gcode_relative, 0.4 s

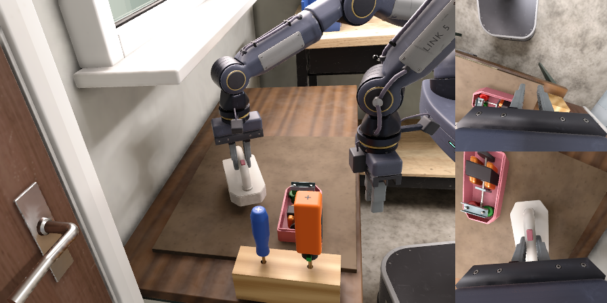R 648 8 115, 0 0 -100, 99 14 0, 18. L 402 220 134, 0 0 -100, 0 100 0, 25. Camera 611 809 625, 7 -86 -51, -99 0 -14

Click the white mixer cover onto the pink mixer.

T1 G91 G1 X-9.3 Y13.4 Z15.9 A0.1 B0.2 C26.5 S0.2
